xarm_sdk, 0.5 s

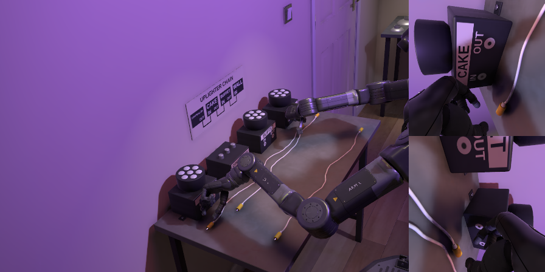R 630 -320 45, -2 -72 -69, 100 -2 0, 15, tips 15 26 124, 15 67 125, 6 43 74, -10 40 66, -21 39 59. L 634 428 58, 0 72 -69, -100 1 0, 15, tips 15 -26 124, 15 -68 125, 6 -43 75, -10 -40 66, -21 -39 60. Base. Camera -81 1257 962, 56 -68 -48, -81 -57 -14
right.set_servo_cartesian([629.8, -320.0, 45.0, -179.8, 46.3, 88.9])
right.set_gripper_position(131)
right.move_thumb(14.8, 25.6, 124.1)
right.move_index(15.2, 67.4, 125.3)
right.move_middle(6.1, 43.4, 74.2)
right.move_ring(-10.1, 40.0, 65.9)
right.move_little(-21.4, 39.1, 59.4)
left.set_servo_cartesian([633.6, 428.2, 58.3, 179.7, 46.2, -90.7])
left.set_gripper_position(132)
left.move_thumb(14.9, -25.7, 124.3)
left.move_index(15.4, -67.7, 125.1)
left.move_middle(6.1, -43.5, 74.6)
left.move_ring(-10.0, -40.3, 66.2)
left.move_little(-21.4, -39.0, 59.5)
base.move(0.0, 0.0, 0.0)

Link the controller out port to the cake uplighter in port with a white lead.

right.set_servo_cartesian([629.4, -319.9, 45.5, -179.8, 46.4, 88.9])
right.move_thumb(14.7, 25.4, 124.1)
right.move_index(14.4, 68.2, 125.5)
right.move_middle(6.0, 43.4, 74.0)
right.move_ring(-10.2, 40.1, 65.5)
right.move_little(-21.1, 39.1, 59.5)
left.set_servo_cartesian([636.6, 428.2, 47.7, 179.8, 46.2, -90.6])
left.set_gripper_position(130)
left.move_thumb(14.5, -26.2, 124.0)
left.move_index(15.2, -68.1, 125.1)
left.move_middle(6.0, -43.4, 74.8)
left.move_little(-21.1, -39.0, 59.6)
base.move(0.0, 0.2, 0.0)
